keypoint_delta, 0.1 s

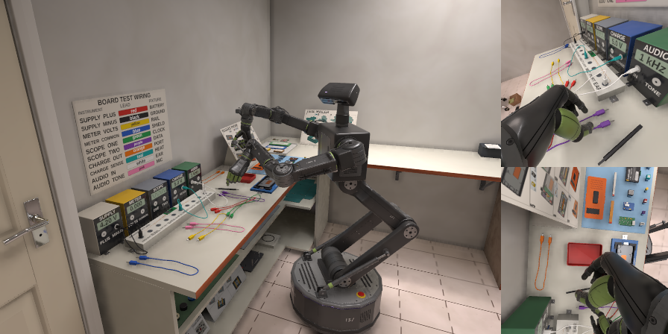R -98 457 1712, -66 68 -32, 53 72 44, 12, tips 15 28 124, 15 66 125, 6 43 74, -10 41 66, -21 39 59. L -120 592 1515, -36 92 16, 42 1 91, 10, tips 15 -29 124, 16 -65 125, 6 -44 75, -10 -41 66, -21 -39 59. Base. Camera 665, -1 32 95, 100 2 0

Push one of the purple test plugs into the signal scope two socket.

R500500500502503502498497498t500500500i500500500m500500500r500500499l499500500 L501514501498500499499500498t500500500i500500500m500500500r500500499l500500500 B500500500
